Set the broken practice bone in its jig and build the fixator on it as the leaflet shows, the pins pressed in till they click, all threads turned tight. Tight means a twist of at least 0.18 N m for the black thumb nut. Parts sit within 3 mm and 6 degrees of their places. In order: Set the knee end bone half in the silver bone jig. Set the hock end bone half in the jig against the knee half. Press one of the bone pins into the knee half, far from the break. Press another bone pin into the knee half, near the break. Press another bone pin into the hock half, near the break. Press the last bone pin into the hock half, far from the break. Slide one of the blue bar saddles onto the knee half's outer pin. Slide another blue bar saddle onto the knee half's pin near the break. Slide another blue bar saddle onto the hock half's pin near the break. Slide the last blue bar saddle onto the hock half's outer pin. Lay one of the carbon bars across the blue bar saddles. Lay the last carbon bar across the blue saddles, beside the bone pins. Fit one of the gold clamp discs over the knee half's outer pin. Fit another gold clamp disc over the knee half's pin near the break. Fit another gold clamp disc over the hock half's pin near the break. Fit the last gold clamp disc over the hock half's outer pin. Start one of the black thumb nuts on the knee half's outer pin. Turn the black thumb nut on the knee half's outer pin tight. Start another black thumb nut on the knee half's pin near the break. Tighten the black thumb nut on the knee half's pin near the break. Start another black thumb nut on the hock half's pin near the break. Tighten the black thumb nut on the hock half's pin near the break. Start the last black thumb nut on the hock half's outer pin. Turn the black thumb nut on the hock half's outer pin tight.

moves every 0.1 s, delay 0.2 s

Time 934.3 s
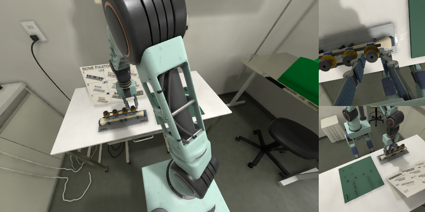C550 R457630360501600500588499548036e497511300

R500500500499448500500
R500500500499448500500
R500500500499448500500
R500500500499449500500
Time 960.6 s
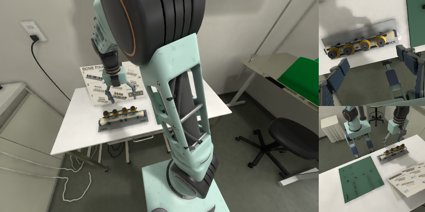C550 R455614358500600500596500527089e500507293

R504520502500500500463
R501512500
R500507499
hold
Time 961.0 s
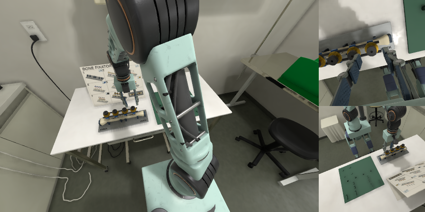C550 R457623359500600499596500527039e498509296

R499500500
hold
hold
R500507500500501499500
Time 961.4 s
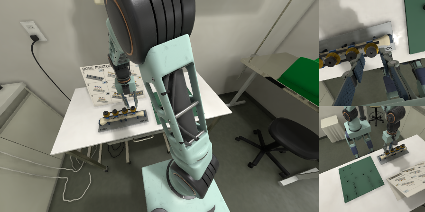C550 R457624359500600500596500527038e498509296

R500513500
R500514500
R500510500
R500507500
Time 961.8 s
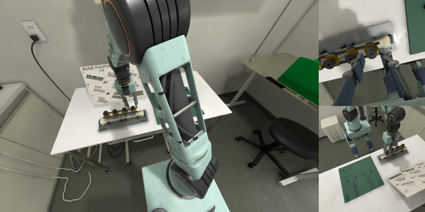C550 R457628359501600500597499526038e496510298

R500505500
R500503500
hold
hold
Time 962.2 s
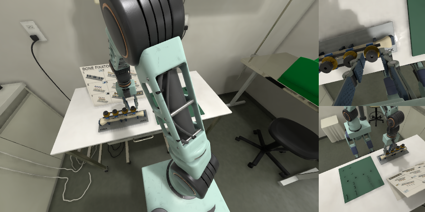C550 R457631359501600500597499526038e495511299

R500500500500500500462
hold
hold
hold
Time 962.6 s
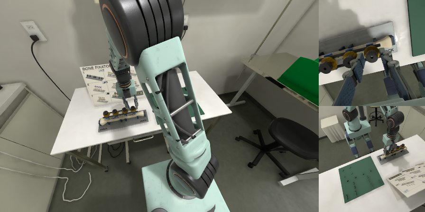C550 R457631359501600500597499526033e495511299

hold
hold
hold
hold
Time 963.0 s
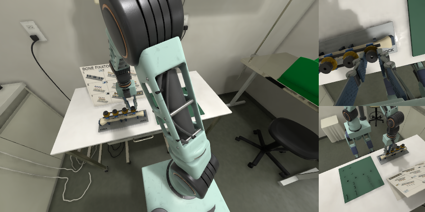C550 R457631359501600500597499526026e495511299

R500500500500507500500
R500500500500513500500
R500500500501515500500
R500500500501515500500
R500500500500510500500
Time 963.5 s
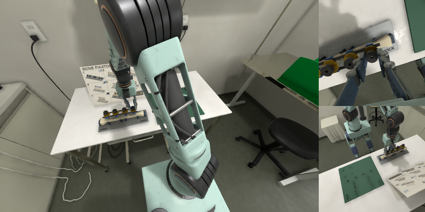C550 R457631359501600500599499511026e495511298

hold
R500500500500502500500
hold
hold
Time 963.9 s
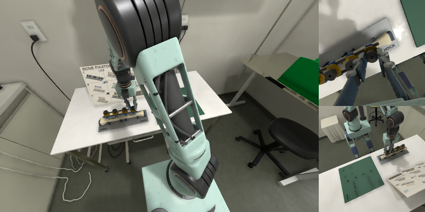C550 R457631359501600500600499503026e494511298

hold
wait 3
R500500500500495500500
R500500500500490500500
R500500500500491500500
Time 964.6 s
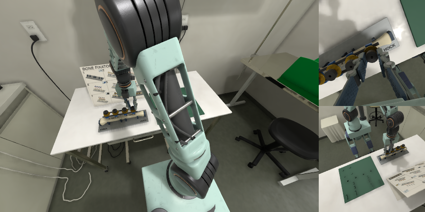C550 R457631359500600500600500506026e494511298

R500500500499496500512
hold
R500500500500499500500
hold
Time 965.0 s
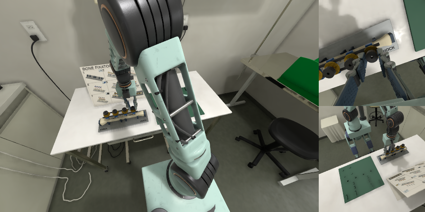C550 R457631359500600500599500513037e495511298

hold
hold
R500487500
R498473499500500500540
R492462497500500500540
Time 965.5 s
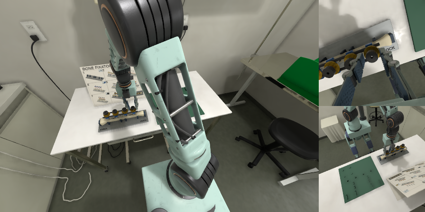C550 R457630359500600500599500514039e496510297

R484458494500499499540
R474461490500496499540e498496487
R469470487500492500540
R471481488500492500540
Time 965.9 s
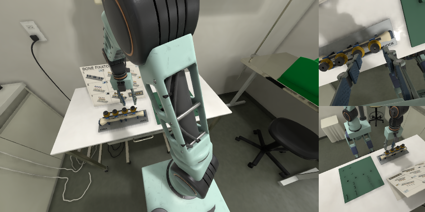C550 R452614357501600500599499515067e498508292

R478490491499495500540
R485496495499497500536
R492499497
R497499499
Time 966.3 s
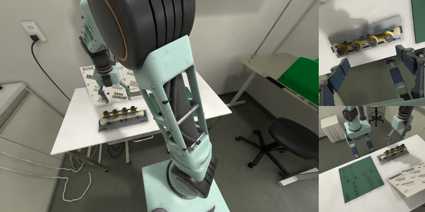C550 R441606353501600500597499525123e495508291

R499500500
hold
hold
hold
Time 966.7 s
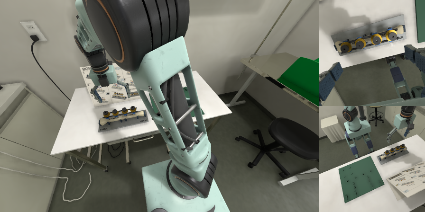C550 R440606352501600500597499525138e495508291

hold
hold
hold
hold
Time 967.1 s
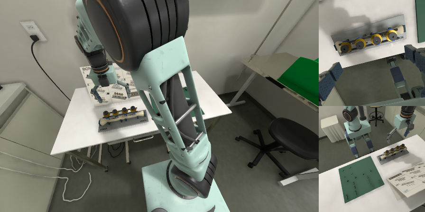C550 R440606352501600500597499525138e495508291

hold
hold
hold
hold
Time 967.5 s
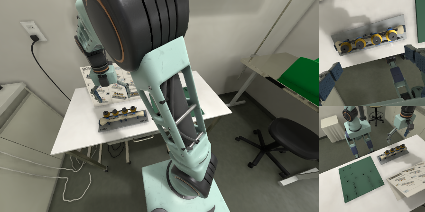C550 R440606352501600500597499525138e495508291

done
